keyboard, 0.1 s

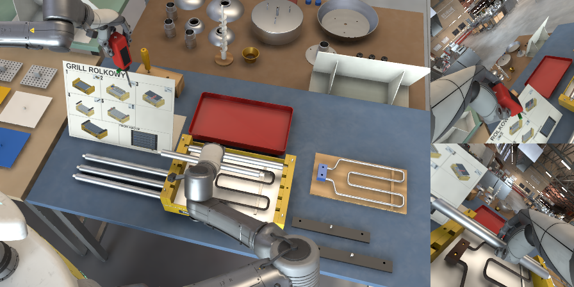R -58 1112 648, 6 96 26, 25 -26 93, 19, tips 16 33 134, 25 68 135, 6 68 135, -11 67 131. L -314 814 869, 0 100 0, -61 0 -79, 36, tips 14 -24 134, 26 -75 135, 7 -76 135, -11 -47 60. Base. Camera 1280, -3 84 54, 100 4 0

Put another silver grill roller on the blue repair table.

R> a23 r2 s4 x15 L> x15
